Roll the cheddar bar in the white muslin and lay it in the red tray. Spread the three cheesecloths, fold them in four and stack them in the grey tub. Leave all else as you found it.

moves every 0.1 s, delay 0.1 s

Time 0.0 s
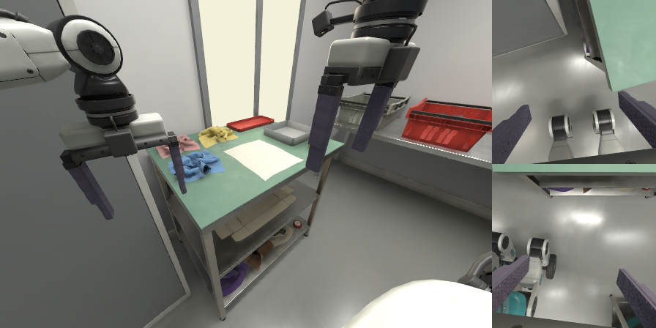C531 R545536318500600500585500552128e608487281 L451561314500600500585500552128e415505249 E469532

hold
E490503
E465511
E432523
E401533
E382539
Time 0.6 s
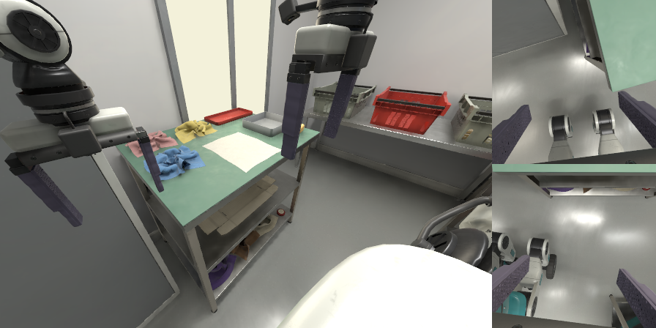C536 R523534326500600500571500571128e593486305 L432560301500600500571500571128e412503229 E455536

E380539
E396534
E428524
hold
hold
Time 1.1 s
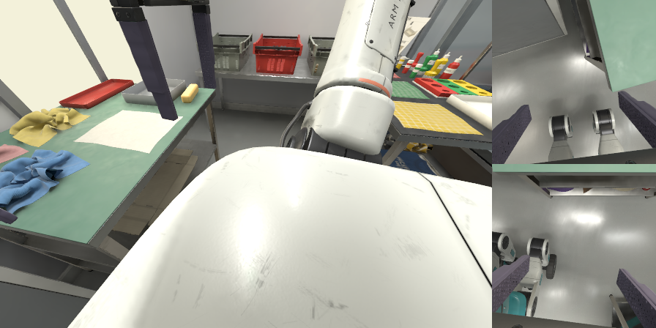C545 R475531326500600500530500596128e547482340 L406556261500600500529500596128e422500189 E427545

hold
hold
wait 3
B500500498
B500500492
B500500484
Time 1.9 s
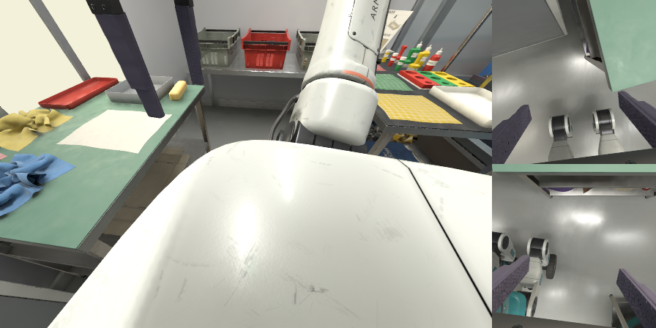C546 R472531326500600500527500596128e544482342 L405556258500600500526500597128e423500187 E425546

B500500477
B500500469
R501500500 L500500501 B500500462
B500500455
B500500448
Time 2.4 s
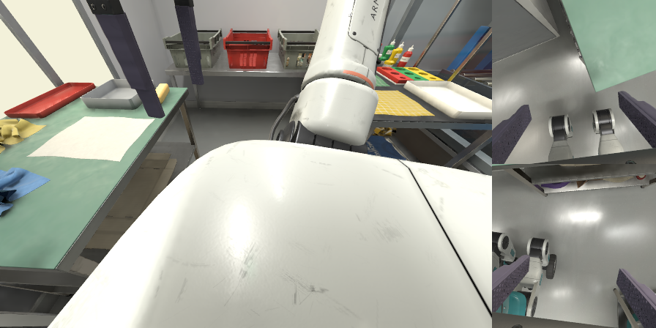C546 R472531326500600500527500596128e545482341 L405556258500600500526500597128e423500188 E425546

B500500442
B500500437
B500500432
R501500501 L501500501 B500500428
B500500425
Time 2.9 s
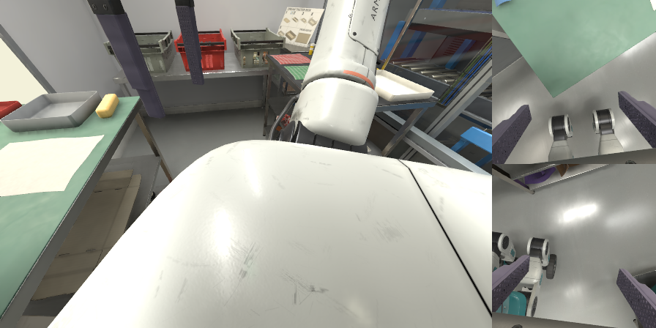C546 R472531326500600500527500596128e543482342 L405556258500600500526500597128e424500186 E425546

B500500422
B500500419
B500500418
B500500417
B500500417
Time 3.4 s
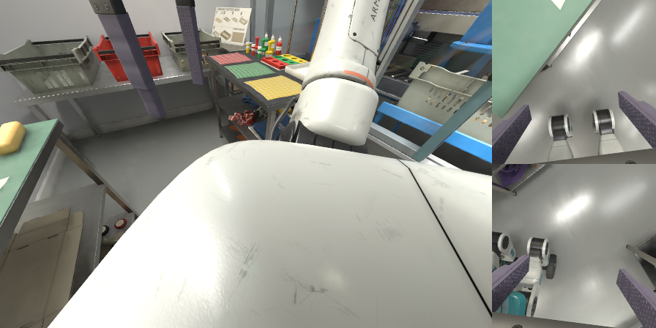C546 R472531326500600500527500596128e547483341 L406556259500600500526500597128e423500190 E425546

B500500418
B500500420
B500500423
B500500426
B500500429
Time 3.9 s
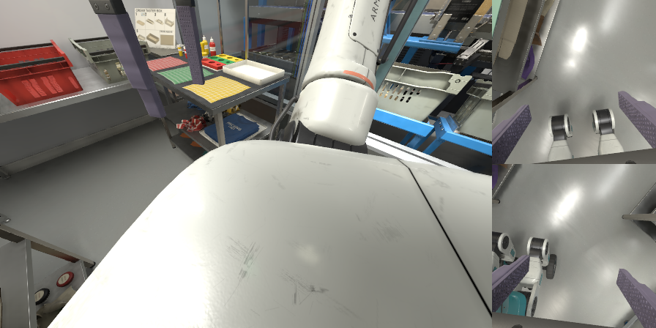C546 R472531326500600500527500596128e543483342 L406556259500600500526500597128e424500187 E425546

B500500433
B500500438
B500500444
R499500499 B500500450
L499500499 B500500456
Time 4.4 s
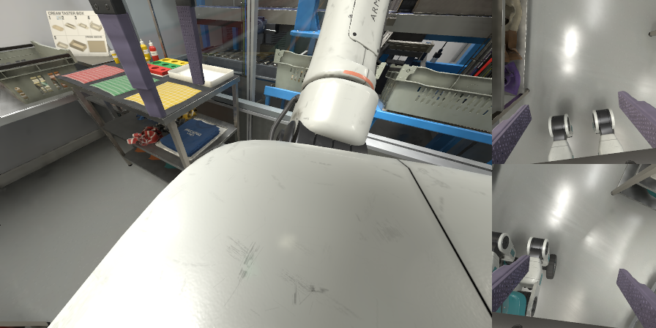C546 R472531326500600500527500596128e545483341 L406556259500600500526500597128e423500188 E425546

B500500463
B500500471
B500500479
L500500499 B500500486
R499500500 B500500493
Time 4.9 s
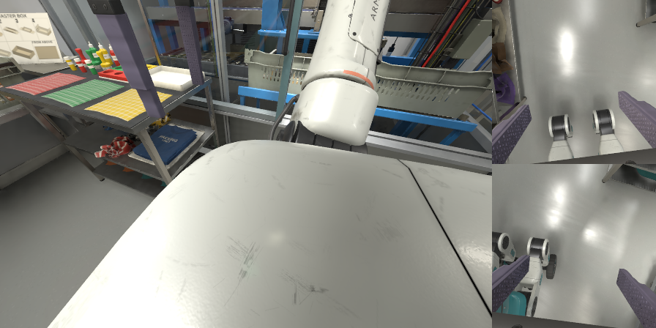C546 R472531326500600500527500596128e544482342 L405556258500600500526500597128e423500187 E425546

B504500499
B511500501
B521500500
B530500500
B539500500
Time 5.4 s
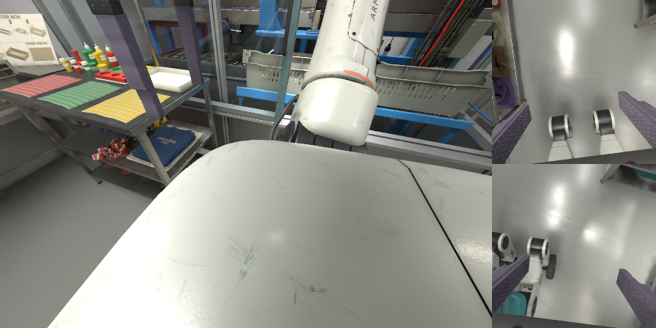C545 R472531326500600500526500596128e543482342 L405556258500600500526500597128e423500186 E425546

B546500500
B553500500
B558500500
B563500500
B566500500
